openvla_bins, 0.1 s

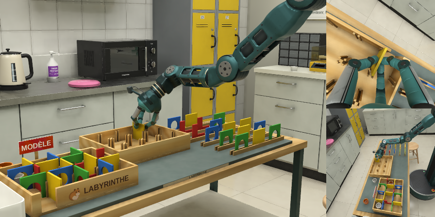R -91 65 1668, -36 79 50, 73 -10 67, 5, tips 0 -15 153, 8 4 150, -8 5 150. Base. Camera 486, 0 -98 -20

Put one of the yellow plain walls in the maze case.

128 128 128 128 128 128 14 128 127 128 129 129 128 127 129 128 128 128 128
